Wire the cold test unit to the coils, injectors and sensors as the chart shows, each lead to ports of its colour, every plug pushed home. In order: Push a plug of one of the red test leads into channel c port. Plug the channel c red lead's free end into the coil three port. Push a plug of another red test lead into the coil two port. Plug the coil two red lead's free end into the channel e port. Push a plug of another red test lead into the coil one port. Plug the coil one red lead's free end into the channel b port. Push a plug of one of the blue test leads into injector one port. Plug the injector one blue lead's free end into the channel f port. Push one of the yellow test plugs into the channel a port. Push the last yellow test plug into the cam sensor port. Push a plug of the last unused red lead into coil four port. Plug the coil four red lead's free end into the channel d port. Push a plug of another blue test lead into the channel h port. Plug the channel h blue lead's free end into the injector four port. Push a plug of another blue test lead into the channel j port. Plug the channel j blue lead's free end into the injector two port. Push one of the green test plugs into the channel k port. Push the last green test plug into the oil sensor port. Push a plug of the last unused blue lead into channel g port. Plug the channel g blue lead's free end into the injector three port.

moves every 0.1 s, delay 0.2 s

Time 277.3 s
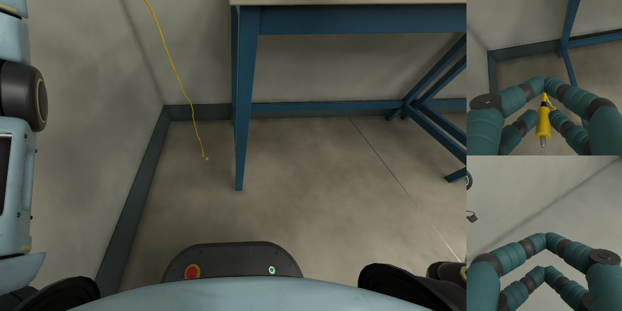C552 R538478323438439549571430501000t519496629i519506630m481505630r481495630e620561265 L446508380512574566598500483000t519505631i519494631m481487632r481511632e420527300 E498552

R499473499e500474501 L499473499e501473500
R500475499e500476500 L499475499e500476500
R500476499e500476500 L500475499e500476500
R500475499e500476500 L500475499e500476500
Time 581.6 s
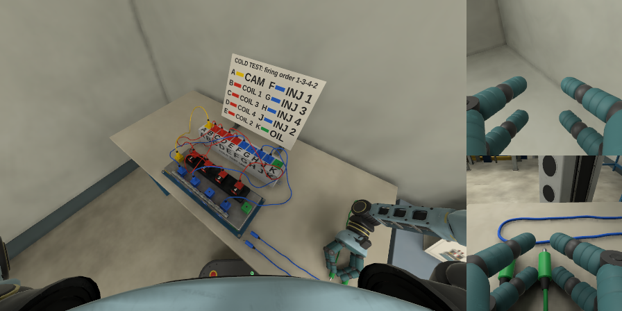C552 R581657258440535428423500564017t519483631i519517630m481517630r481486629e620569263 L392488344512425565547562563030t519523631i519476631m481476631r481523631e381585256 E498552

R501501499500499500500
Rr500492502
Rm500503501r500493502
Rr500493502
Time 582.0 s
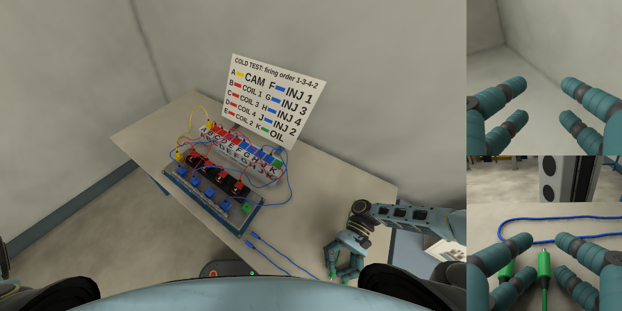C552 R581656258441535427422500563019t519482631i519518631m481518631r481484631e620569263 L392488344512425565547562563030t519523631i519476631m481476631r481523631e381585256 E498552

Rr500493502
hold
Rt500502500i500499501m500499501r500497502
Rt500505500i500496500m500495500r500503500
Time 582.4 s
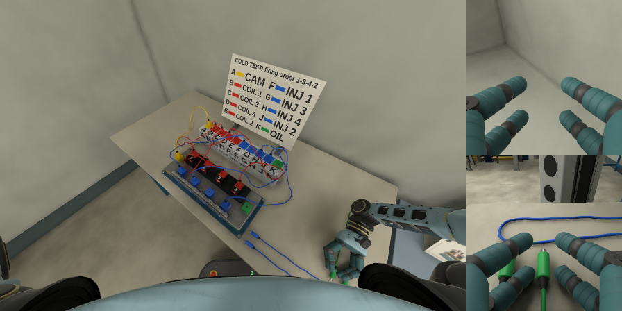C552 R581656258441535427422500563019t519482631i519518631m481518631r481483631e620569263 L392488344512425565547562563030t519523631i519476631m481476631r481523631e381585256 E498552

R500502498i500496500r500505500
R500502498t500505500i500495500m500493499r500506500
Rt500505500i500496500m500493499
Rt500505500i500496500m500493499r500506499
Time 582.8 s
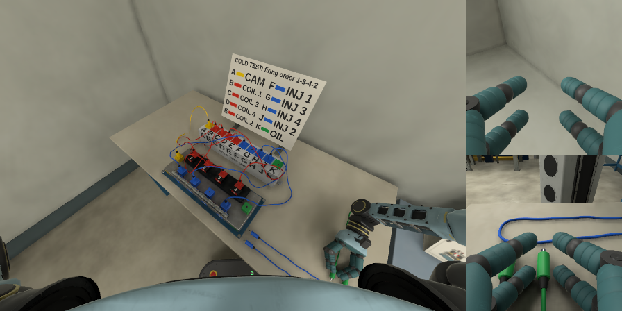C552 R581656258441535427422500563010t519487631i519514631m481516632r481484632e620569263 L392488344512425565547562563030t519523631i519476631m481476631r481523631e381585256 E498552

Rt500505500i500495500m500499499r500502499
Rt500505500i500495500m500500499
Rt500504500i500495500
Ri500495500r500501500
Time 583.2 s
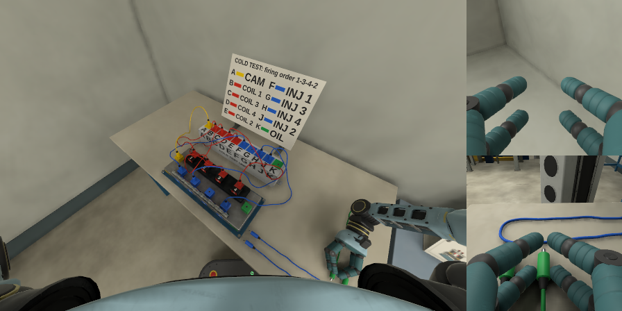C552 R581656258441535427422500563000t519493631i519509631m481513631r481485631e620570263 L392488344512425565547562563030t519523631i519476631m481476631r481523631e381585256 E498552

Rt500502499i500496499m500496499r500505499
R500499499t500506496i500491495m500490496r500511496
R500495499t500510494i500485491m500484493r500517493
R500487499t500511494i500484490m500483492r500519491
R500479500t500510495i500484491r500518492
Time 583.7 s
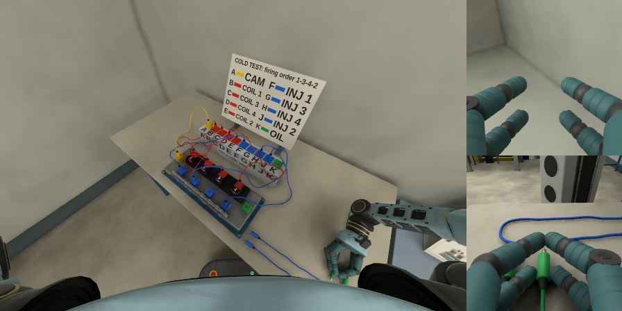C552 R581656258441535427422500563000t519495630i519507631m481512630r481486631e620569263 L392488344512425565547562563030t519523631i519476631m481476631r481523631e381585256 E498552

R500480499
hold
hold
R500498499
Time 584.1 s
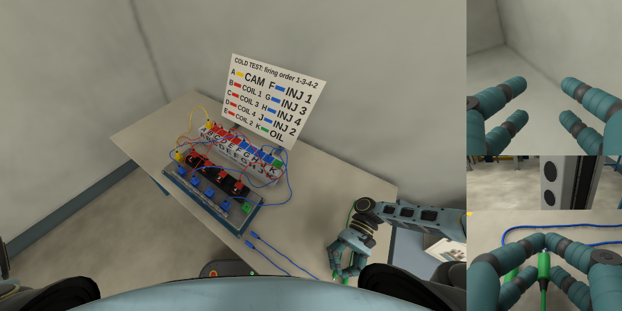C552 R581651258441535427422500563000t519496630i519506630m481512630r481487631e622565259 L392488344512425565547562563030t519523631i519476631m481476631r481523631e380585256 E498552

hold
hold
hold
R497493504501501498500
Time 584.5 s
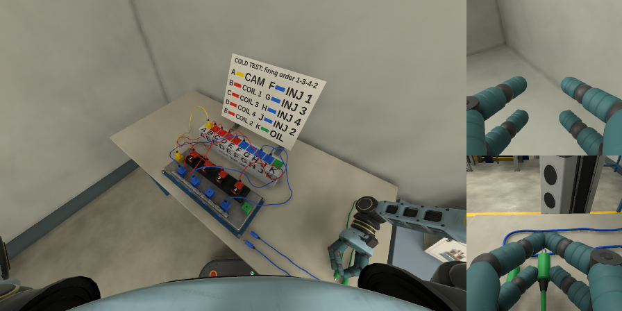C552 R581650258441535427422500563000t519496630i519506630m481512630r481487631e622565259 L392488344512425565547562563030t519523631i519476631m481476631r481523631e380585256 E498552

R494486510503501495500
R489479521505501490500
R485476530508501486500
R481476538509501482500
R479477542511502480500
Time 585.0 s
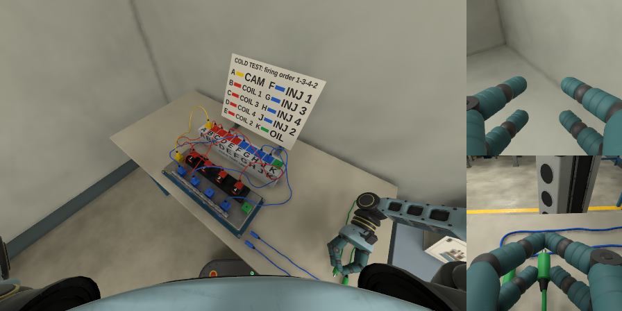C552 R578644264444544430423504564000t519496630i519506630m481512630r481487631e623561256 L392488344512425565547562563030t519523631i519476631m481476631r481523631e380585256 E498552

R477478545512503480500
R477478546513503480500
R477478546513504480500
R477478546513505480500
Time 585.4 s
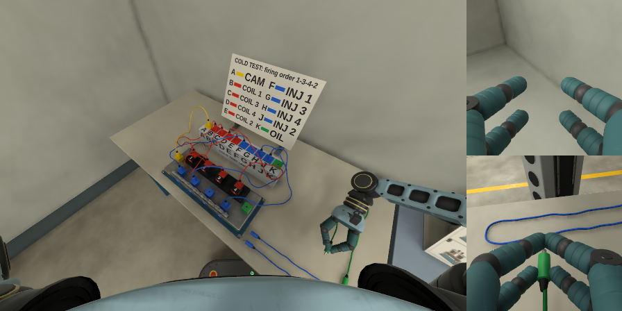C552 R572638277454562437426513566000t519496630i519506630m481512630r481487631e623558256 L392488344512425565547562563030t519523631i519476631m481476631r481523631e381585256 E498552

R477478546514505480500
R477478546514505481500e491494530
R477478546515506481500
R477478545515506481500
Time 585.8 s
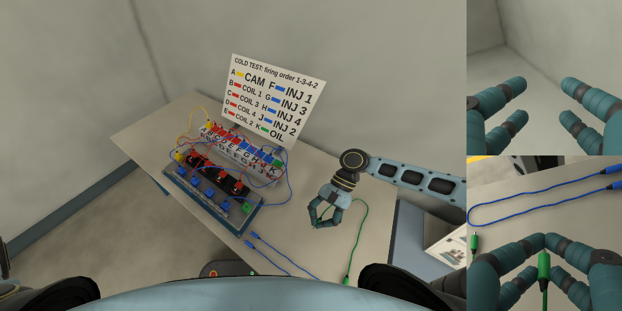C552 R564631295471582451434520572000t519496630i519506630m481512630r481487631e621558264 L392488344512425565547562563030t519523631i519476631m481476631r481523631e381585256 E498552

R477479545515506482500
R478479546516506482500
R478479546517507483500
R478479547517507483500
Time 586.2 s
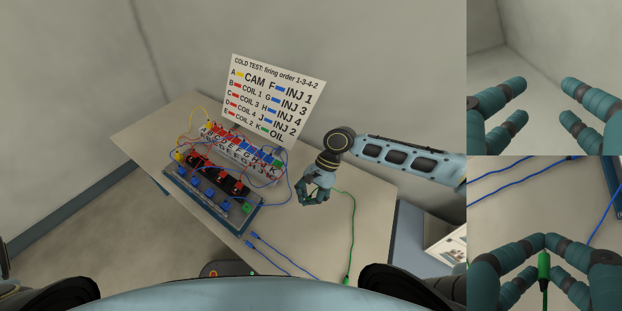C552 R558625309486593465442521579000t519496630i519506630m481512630r481487631e616555276 L392488344512425565547562563030t519523631i519476631m481476631r481523631e381585256 E498552

R478479546517507483500e472488538
R479479546518506484500e468484536
R479480547519506484500
R480483546519506485500
